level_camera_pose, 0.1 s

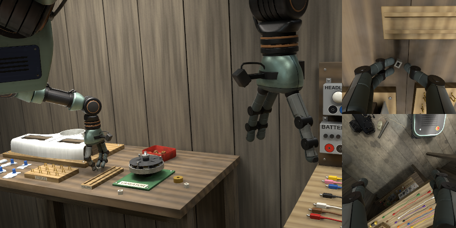R 171 202 671, 0 100 0, -39 0 92, 126, tips 0 -75 146, 12 74 147, -12 74 147. L -320 499 1512, 0 100 0, -53 0 -85, 19, tips 0 19 145, 12 -17 146, -12 -17 146. Base. Camera 1323, -1 21 98, 100 7 0
R543550418500600500461500592126t500500500i500500500m500500500 L420625628500600500447500415019t500500500i500500500m500500500 B500500500

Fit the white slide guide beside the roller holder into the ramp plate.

L420626628501600501448501415018
